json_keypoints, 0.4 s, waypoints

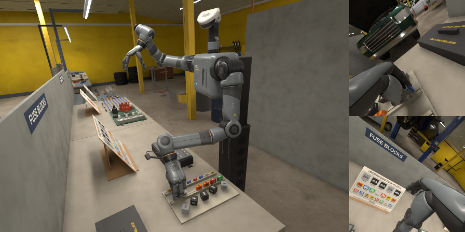R 505 -161 547, 0 0 -100, 100 0 0, 96, tips 17 -13 122, 29 106 123, 6 107 125, -18 107 121. L 448 429 59, 0 5 -100, 19 -98 -5, 2, tips 16 -37 123, 24 -56 124, 6 -56 124, -13 -41 63. Base. Camera 587 1027 626, -24 -91 -33, -96 28 -6
{"right": {"points": [504.9, -160.6, 667.2, 446.8, -160.6, 547.2, 562.8, -160.6, 547.1], "thumb": [16.8, -12.7, 121.9], "index": [29.1, 106.0, 123.5], "middle": [5.6, 107.0, 124.6], "ring": [-18.0, 106.8, 121.1]}, "left": {"points": [447.4, 423.2, 178.8, 449.6, 418.1, 58.4, 445.5, 439.5, 59.4], "thumb": [16.3, -37.2, 122.6], "index": [24.3, -55.5, 124.5], "middle": [5.6, -55.7, 124.1], "ring": [-13.2, -40.8, 63.1]}, "base": [0.0, 0.0, 0.000]}

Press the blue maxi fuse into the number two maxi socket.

{"right": {"points": [504.6, -160.9, 667.2, 446.6, -160.9, 547.2, 562.6, -160.9, 547.2]}, "left": {"points": [438.4, 399.2, 243.2, 438.7, 395.1, 122.8, 440.2, 415.1, 123.8], "thumb": [24.9, -81.3, 94.0], "index": [22.3, -29.6, 110.6], "middle": [5.6, -31.8, 109.1], "ring": [-13.3, -40.8, 59.0]}}
